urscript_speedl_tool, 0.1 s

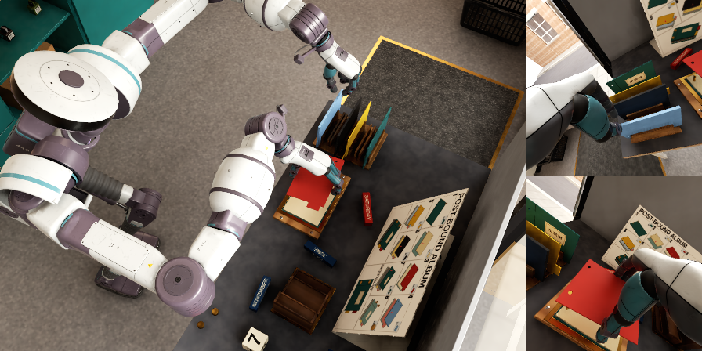R 129 1396 760, 12 99 -5, 91 -13 -39, 110, tips 21 -13 152, 30 118 155, 6 118 154. L 212 1355 1051, 0 100 1, -95 0 30, 3, tips 22 -41 153, 24 -75 155, 9 -54 93. Base. Camera 2372, -1 87 49, 100 1 0

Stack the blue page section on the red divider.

speedl(in_tool([-0.041, -0.005, 0.121, 0.37, 0.01, 0.18]), a=5) # right
rq_move(51) # right
set_thumb([0.000, 0.000, 0.000]) # right
set_index([0.000, 0.000, 0.000]) # right
set_middle([0.000, 0.000, 0.000]) # right
speedl(in_tool([0.000, 0.000, 0.000, 0.00, 0.00, 0.00]), a=5) # left
rq_move(248) # left
set_thumb([0.000, 0.000, 0.000]) # left
set_index([0.000, 0.000, 0.000]) # left
set_middle([0.000, 0.000, 0.000]) # left
set_base([0.000, 0.000, 0.00])
